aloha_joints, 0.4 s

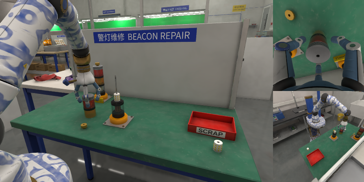R joints -10 40 25 86 -19 58 -4, 527 234 81, 0 -1 -100, 72 70 -1, 77, tips 0 -47 147, 40 23 146, -40 23 147. Torso joints 478. Base. Camera 18 -374 389, 80 51 -33, 53 -85 -3
[-0.174, 0.698, 0.437, 1.507, -0.333, 1.015, -0.071, 0.54, 0.000, -0.047, 0.147, 0.040, 0.023, 0.146, -0.040, 0.023, 0.147, 0.478, 0.000, 0.000, 0.000]

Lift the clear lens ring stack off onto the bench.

[-0.122, 0.514, 0.464, 1.603, -0.253, 1.040, -0.042, 0.55, 0.000, -0.047, 0.147, 0.041, 0.024, 0.146, -0.041, 0.024, 0.147, 0.478, 0.000, 0.000, 0.000]
